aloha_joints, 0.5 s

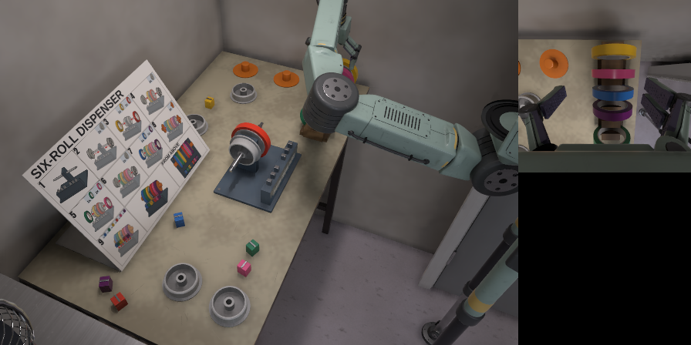R joints -35 103 79 93 73 86 11, 756 -180 151, 8 -24 -97, -95 -31 0, 116. Torso joints 609. Base. Camera 180 765 864, 45 -49 -74, -74 -67 -1
[-0.604, 1.800, 1.374, 1.616, 1.278, 1.497, 0.196, 0.97, 0.609, 0.000, 0.000, 0.000]

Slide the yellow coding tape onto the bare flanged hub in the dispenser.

[-0.492, 1.773, 1.416, 1.605, 1.329, 1.404, 0.111, 0.97, 0.609, 0.000, 0.000, 0.000]
